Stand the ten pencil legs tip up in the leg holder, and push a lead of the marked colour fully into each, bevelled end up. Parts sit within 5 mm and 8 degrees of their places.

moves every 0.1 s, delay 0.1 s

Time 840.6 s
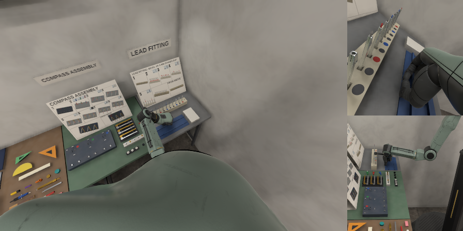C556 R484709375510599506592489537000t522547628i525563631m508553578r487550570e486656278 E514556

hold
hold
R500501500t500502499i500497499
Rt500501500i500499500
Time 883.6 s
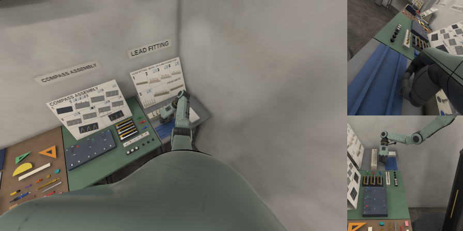C556 R482708376491599494408490463000t522548628i526561630m508553580r487550571e506637312 E514556

hold
Ri500498499r500500499
Rt500503499i500497499m500500499r500501498
Rt501504498m500500498r500501498
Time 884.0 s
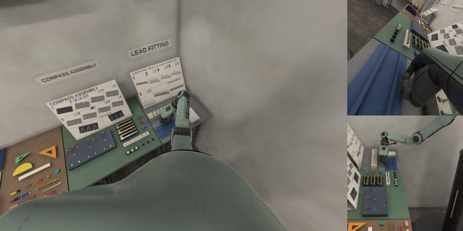C556 R482708376491599494408490463000t522548629i525562630m508553581r487550572e506637312 E514556

Ri501496498m500501497r500501498
Rt501505497i501495497m500501497r500501498
hold
R500499500t501503498i500499498m500499502r500499501
R500498500500499500500t501498500i500504500m500498508r500499506
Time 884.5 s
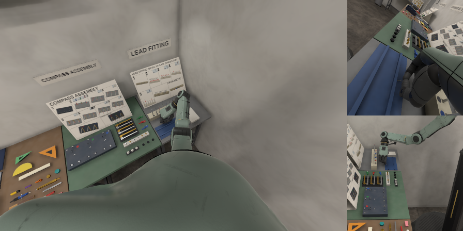C556 R482708376491599494408490463000t522548628i525562630m508554577r487551569e506637312 E514556

R499497500500496500500t501494500i499508500m500499511r500499506
R499495500500493500500i499507501r500499507
R499494499500490500500m500501505r500499506
R500494499500490500500r500499504
